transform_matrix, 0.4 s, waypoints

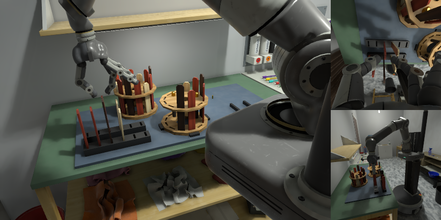R 654 207 212, -2 -7 -100, -27 -96 7, 26, tips 0 -26 175, 30 124 157, 0 23 178, -30 125 157. Base. Camera -137 426 521, 76 -46 -46, -55 -84 -6
matrix: 0.963 -0.268 -0.017 0.654 -0.269 -0.961 -0.068 0.207 0.001 0.070 -0.998 0.212; gripper: 0.026; thumb: 0.000 -0.026 0.175; index: 0.030 0.124 0.157; middle: 0.000 0.023 0.178; ring: -0.030 0.125 0.157
base: 0.000 0.000 0.000

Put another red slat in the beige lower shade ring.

matrix: 0.963 -0.268 -0.017 0.653 -0.268 -0.961 -0.067 0.207 0.002 0.069 -0.998 0.209; gripper: 0.021; thumb: 0.000 -0.022 0.175; middle: 0.000 0.019 0.178; ring: -0.030 0.124 0.157
